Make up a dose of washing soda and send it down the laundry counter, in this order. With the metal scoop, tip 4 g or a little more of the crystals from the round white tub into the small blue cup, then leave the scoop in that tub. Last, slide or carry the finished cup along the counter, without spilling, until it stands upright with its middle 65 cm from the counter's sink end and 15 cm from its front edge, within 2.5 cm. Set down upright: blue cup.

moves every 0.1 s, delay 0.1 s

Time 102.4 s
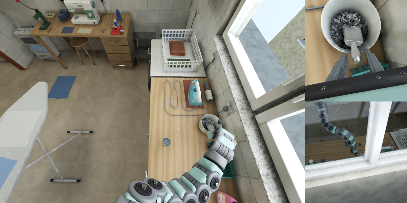C563 R609720296527593525596473496044e553644237

hold
R500499501500500500460
R500499501500500500460
R500500500500500500460
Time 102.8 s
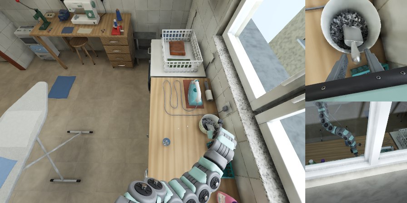C563 R609720296527593525596473496044e553644237

R500500500500500500460
R500500500500500500467
hold
hold
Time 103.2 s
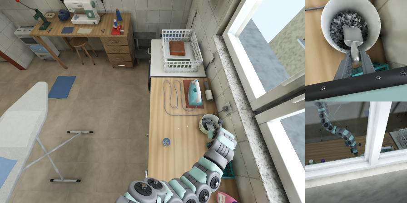C563 R609720296527593525596473496022e553644237

hold
hold
hold
hold
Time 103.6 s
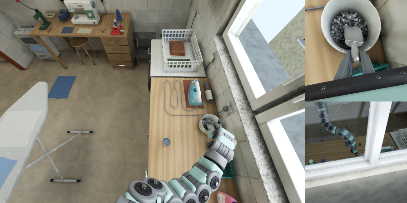C563 R609720296527593525596473496022e553644237

R501497500499499499500
R501493500498499499500
R501489501497499499500
R501487501496498497500
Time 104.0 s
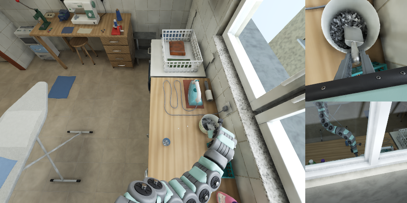C563 R610718296528593524596472497022e553643237

R500486501495495493500
R499487499494492490500e493503495
R500488497494491489500e492507493
R500487497494490489500e492506493
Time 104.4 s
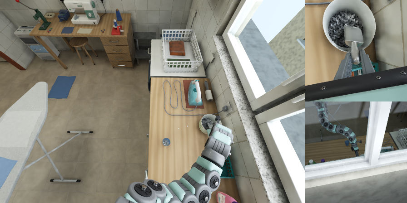C563 R609712296537591518592461508022e552642237

R500490497494491490500
R500492498496494492500
R501495500498497496500
hold
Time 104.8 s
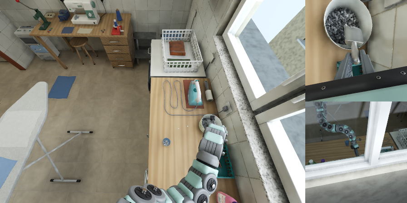C563 R609708295546587516585451520022e549643235

hold
hold
hold
R500500501499497497500
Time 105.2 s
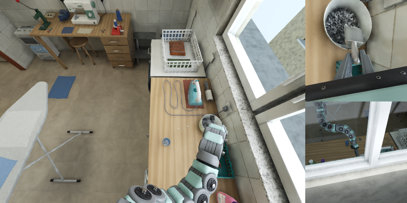C563 R610708295546587516585451522022e549643235

R501500502497494494500e494507499
R500502502495490491500
R501502503494488490500
R501503502493487489500
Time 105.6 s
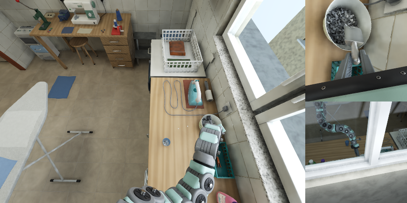C563 R610708296552584517578446530022e547645234

R502502503493487488500e491508496
R501502504493486488500e489513495
R501503503493486489500e491513494
R502504501493487489500
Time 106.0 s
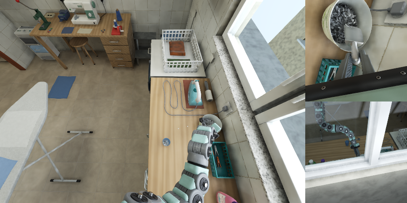C563 R610710298563575520558438553022e543649233

R502504502494487490500
R501506503495490493500
R500510502497495496500
R499511504501499499500
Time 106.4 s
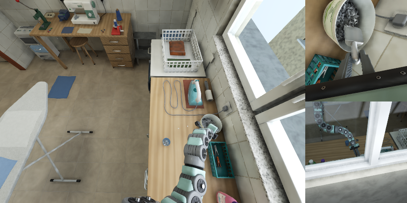C563 R611712298568569524541437566022e541651230

R499510504503502501500
R500507504505505502500
R499506505507507504500
R499505505508508505500
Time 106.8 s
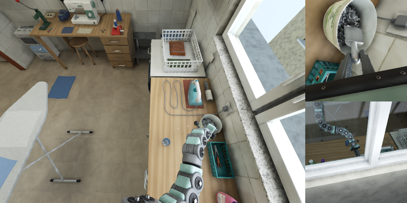C563 R611716300568569525544434561022e539655232

R499503506508508506500
R498502506507509508500
R499501504507511510500
R499500502506512511500
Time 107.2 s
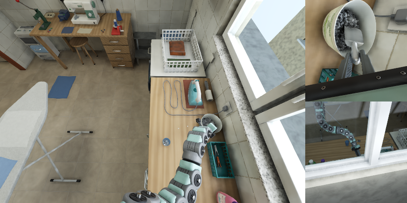C563 R610717303564573524559434547022e539656235

R498501501506512512500
R498500502506512512500
R499500501506513512500
R498501501506512513500
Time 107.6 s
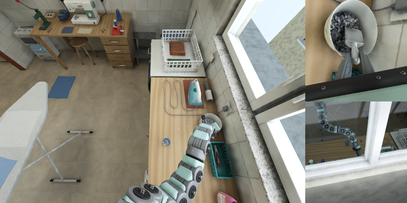C563 R610717303555582520576442529022e541654240

R498501502506512513500
R498501501506512512500
R497501502506512512500
R497500502506512513500
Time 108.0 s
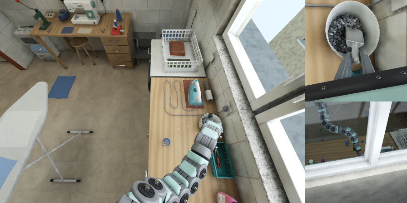C563 R609718303542589518589456509022e545652244

R498500500507511512500
R498500499509509509500e509497491
R498500497511508506500
R498498497513505503500
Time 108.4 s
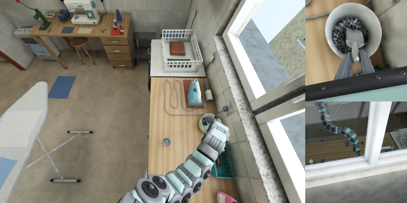C563 R608718303532592523595470491022e549650245

R497497496515503500500
R498495494515501497500
R499493492515500495500
R500490493514499493500
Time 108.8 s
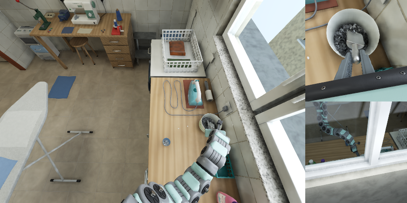C563 R607716301534585540594472481021e547655232

R499489493514498491500
R500489494514498490500
R499490494513498490500
R500490497511499492500e487508477
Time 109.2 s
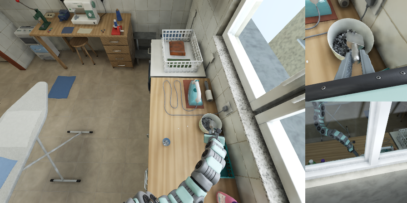C563 R607713299541573554591466477021e539661217

R501494497508499494500
R501497499505500496500
R500498500
hold
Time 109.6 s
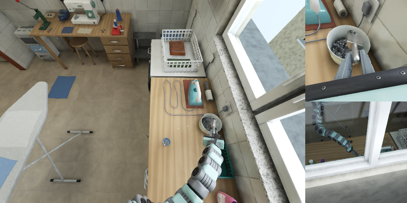C563 R607710297547562563588460473021e535663210

hold
hold
hold
hold
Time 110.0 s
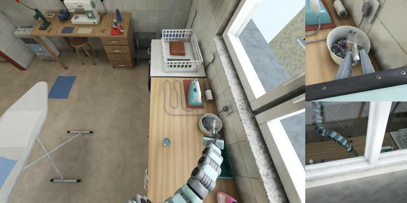C563 R607709297547562563588460473021e534663210

Re498503503
Re495506506
Re494507507
Re493507507
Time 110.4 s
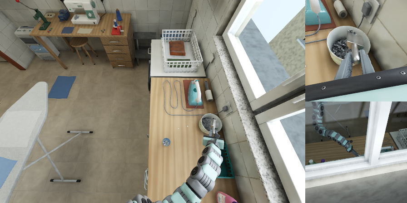C563 R607709297547562563588460473021e533664211

R500499499500499498500
R499498499501499495500e490507500
R499497498502498492500
R497497498503498490500
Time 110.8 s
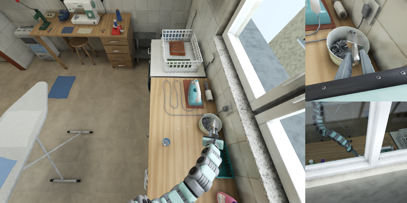C563 R607709297549559564586456474021e530667213

R497497497503498489500
R494497495503497489500
R492497491504495491500
R488498489504494494500
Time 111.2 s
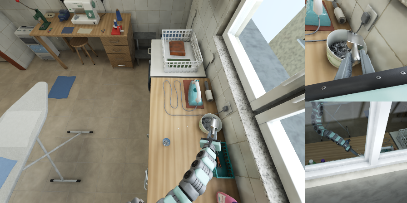C563 R605707295555549568580445476021e525669207

R486499486504493497500
R484498484504492499500
R487498481502492499500e506484470
R485500481501492500500e490500481
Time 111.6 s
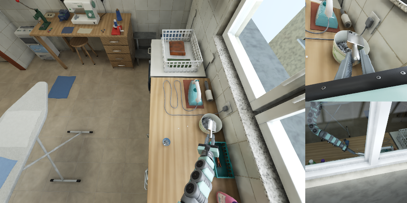C563 R599707290550543575579442480021e527663193

R481499481502490501500
R477498479502487501500
R475498478502486501500
R473500477502485500500
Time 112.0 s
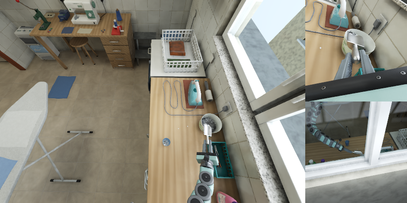C563 R590707280537542583582443493021e522665186

R473500477501484500500
R474500477501484500500
R475500478501485501500
R474501479501485501500
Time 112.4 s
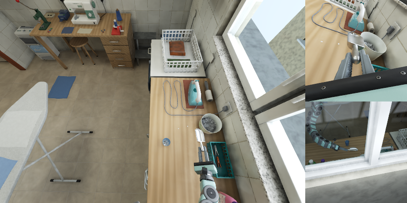C563 R579708270518541589581442510021e517666180

R473501480500485501500
R473501481500485501500
R474502482500485501500
R476503483500486501500
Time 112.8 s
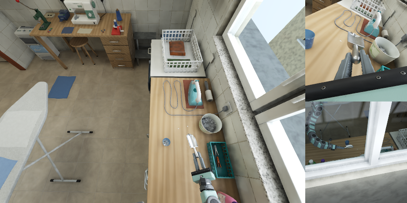C563 R570708262502541591578443524021e518666176

R477505485500487501500
R477506487500487501500e510496495
R479507488500488500500e511495495
R480508489500489500500
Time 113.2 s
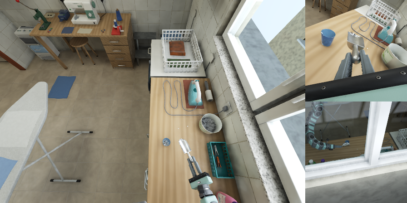C563 R559710255483541590571443540021e520664173

R480508490500490501500
R481507491499490501500
R484507492499491501500
R488505494500493501500
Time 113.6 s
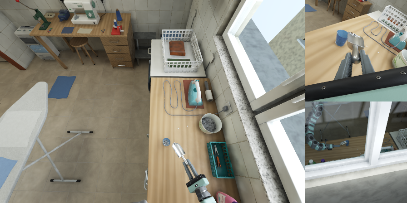C563 R551713251471542586565443550021e523664172

R491503497500496501500
hold
hold
hold
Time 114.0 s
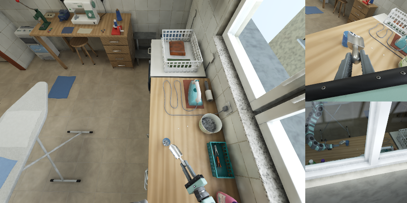C563 R548714249466541585563443553021e524664172

hold
hold
R498500503500499497500
R496499507501498493500
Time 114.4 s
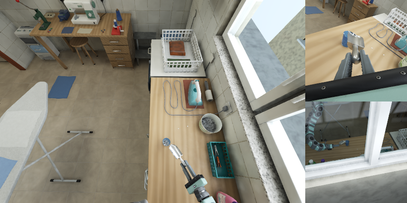C563 R548714250466542584563443553021e524664173

R493498512501497488500
R491497515502496485500
R491496517502495483500
R492495515503495482500
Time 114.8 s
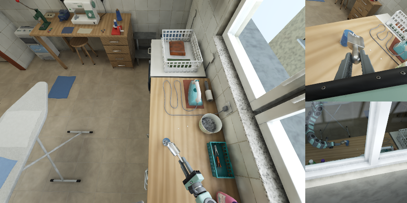C563 R545714255471547583548432556021e519663172

R493494512504494481500
R493492509504493480500
R496490507504493479500
R496491506505493479500
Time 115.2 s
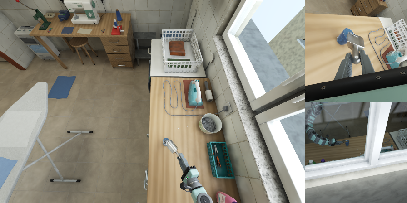C563 R542711260477552582521420556021e513661172

R495492504505492480500
R496491505504491480500
R497492505504490479500
R497492506504490480500e494496499
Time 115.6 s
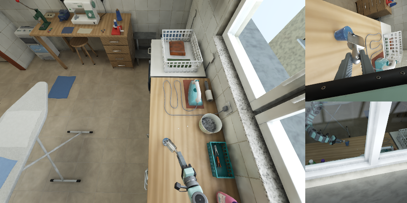C563 R541708262484554583489416553021e507659171

R496492506504489481500
R496493505504488481500
R496495504505487481500
R495496503507486481500
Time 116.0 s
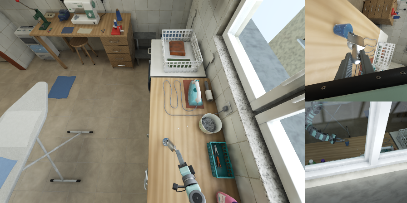C563 R539705264485554583457421544021e505658171

R494496502508486481500
R494497501509485481500
R496498500509484482500
R496498500509484482500
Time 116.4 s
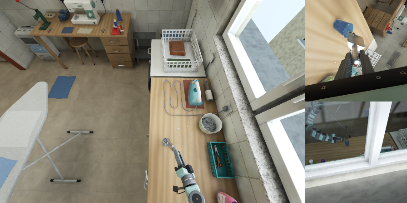C563 R537703265483549585432432526021e503661173

R496498501508484482500
R496498502508484482500
R497498501507485485500
R497499501505489489500
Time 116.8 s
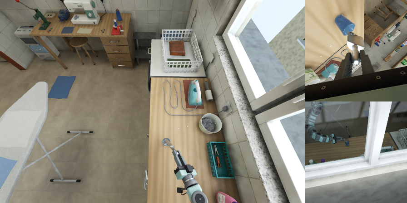C563 R535703265474544586411454497021e505665176

R498499500503493493500
R499500500501498498500
R502500499499503504500
R502500499497508509500
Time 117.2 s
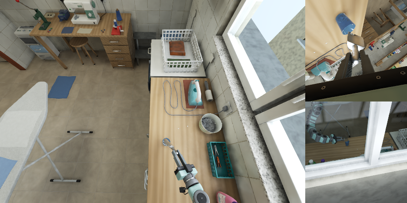C563 R534703265470543585409461488021e508666178

R504499498495513515500e492494492
R504499498493517520500
R505500497492519523500
R506500498491520525500
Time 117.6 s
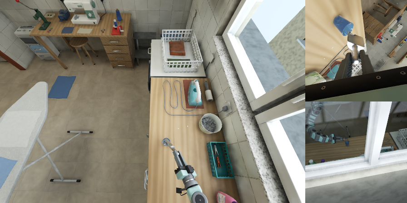C563 R536703264478545587421440510021e505664175

R507499498491519526500
R508498499491519525500
R508500501491518525500
R508500506491519525500e508487495
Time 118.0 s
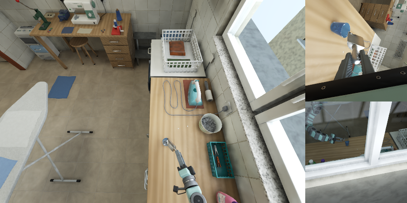C563 R539703264484549586449421535021e503660172

R510500515493521522500
R507500525494523519500e500493506
R506500533495524518500e498497512
R506500536496525517500e503496513
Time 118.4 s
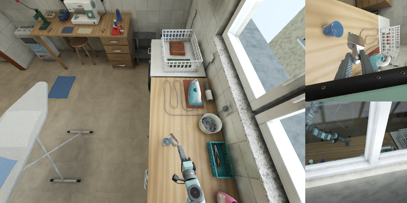C563 R543703272494555583495417555021e506656172

R507500537498525517500e503503518
R507499538499525516500e506505522
R507499538500524516500e508507524
R505498537501522515500e501516532
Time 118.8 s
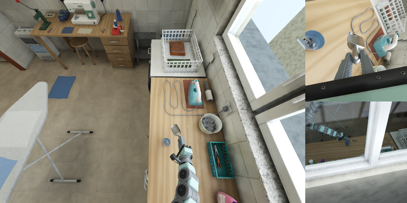C563 R546703287510559580535423553021e509656180

R503499531501518513500e492521533
R503499521501514510500
R503500510
R501500503500502502500
